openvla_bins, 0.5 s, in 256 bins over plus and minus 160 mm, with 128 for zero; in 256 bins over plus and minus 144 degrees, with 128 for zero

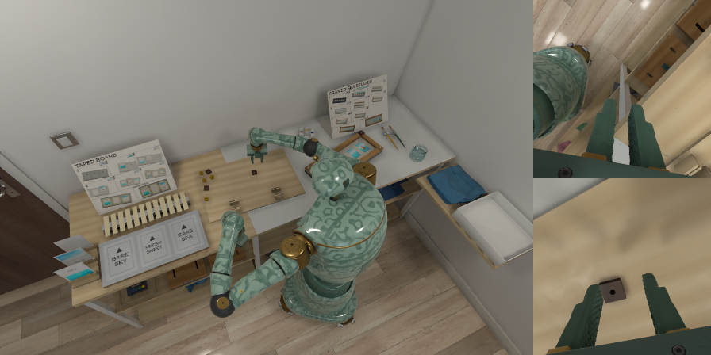R -54 -94 1666, -1 58 81, 99 -10 9, 41. L -132 294 1308, 1 58 81, -75 -54 39, 14. Base. Camera 1382, -1 -58 -82

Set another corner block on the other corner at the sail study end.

116 139 129 128 128 126 95 128 128 128 128 128 128 32 128 128 128
